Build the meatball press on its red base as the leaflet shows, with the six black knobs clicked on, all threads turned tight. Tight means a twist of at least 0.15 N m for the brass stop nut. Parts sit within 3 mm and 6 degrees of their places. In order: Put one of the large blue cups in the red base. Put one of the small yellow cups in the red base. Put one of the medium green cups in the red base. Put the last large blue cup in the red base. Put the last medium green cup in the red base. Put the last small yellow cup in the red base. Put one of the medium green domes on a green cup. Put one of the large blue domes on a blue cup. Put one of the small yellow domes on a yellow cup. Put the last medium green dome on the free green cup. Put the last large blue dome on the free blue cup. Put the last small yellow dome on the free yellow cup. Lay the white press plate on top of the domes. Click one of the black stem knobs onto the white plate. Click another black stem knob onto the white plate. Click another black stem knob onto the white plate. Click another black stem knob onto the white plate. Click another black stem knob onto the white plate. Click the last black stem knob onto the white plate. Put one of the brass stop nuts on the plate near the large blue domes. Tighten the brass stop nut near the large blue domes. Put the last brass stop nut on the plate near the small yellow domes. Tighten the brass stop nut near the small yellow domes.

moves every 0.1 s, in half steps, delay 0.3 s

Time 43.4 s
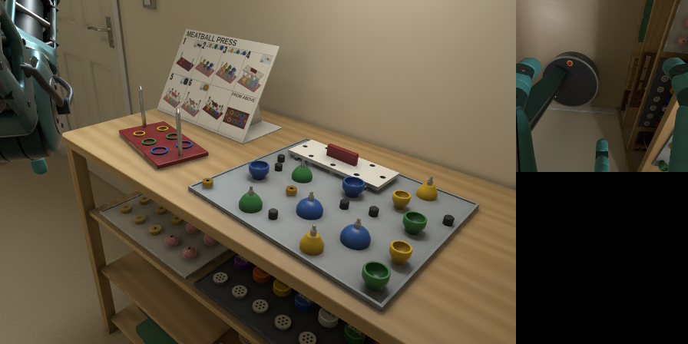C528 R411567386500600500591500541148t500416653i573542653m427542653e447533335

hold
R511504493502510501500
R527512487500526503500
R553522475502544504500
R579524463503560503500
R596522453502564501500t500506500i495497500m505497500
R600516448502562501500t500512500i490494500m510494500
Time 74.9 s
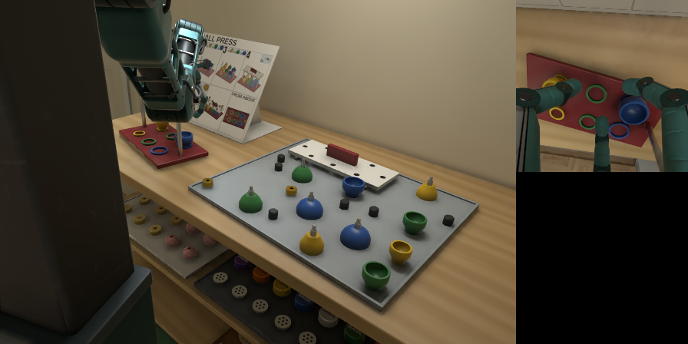C528 R458596515495599510534511407056t500464652i531518653m469518653e466564429

R590498435497518497500
R589498434498518499500
R584500433497520500500
R583500431496520499500
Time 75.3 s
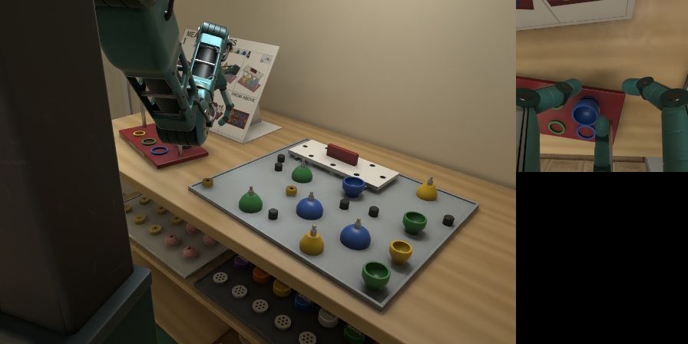C528 R478596502497600509520509402056t500464652i531518653m469518653e473570420

R584500430496520499500
R583500431497518500500
R583500431498518499500
R582500428497520497500
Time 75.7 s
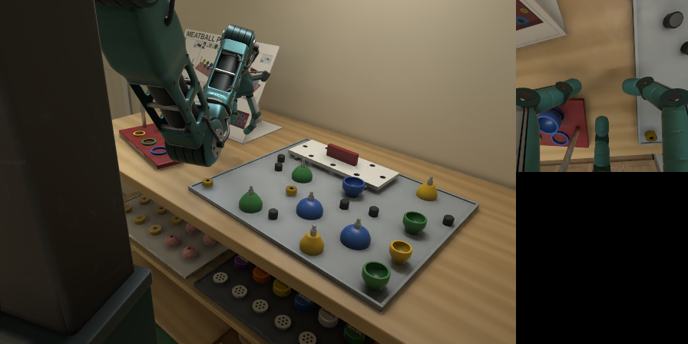C528 R496596487499600508506508400056t500464652i531518653m469518653e479575411

R582500428496520499500
R582500428497520500500
R581502430497518500500
R581502430497518500500
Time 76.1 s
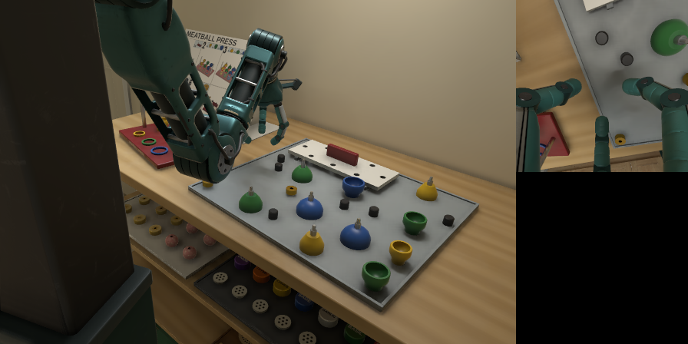C528 R513596472500600507492507401056t500464652i531518653m469518653e485577404

R584500430498520499500
R584500430497520497500
R582502428496520499500
R582502428497518500500
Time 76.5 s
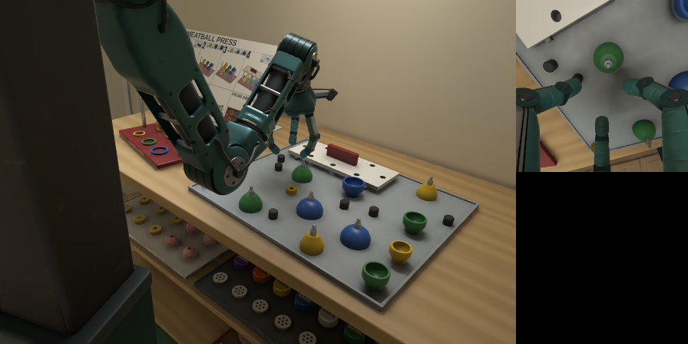C528 R531596457500600506478505403056t500464652i531518653m469518653e491578397

R582504428497518500500
R582504428497520500500
R581502430497520500500
R582502428497520500500
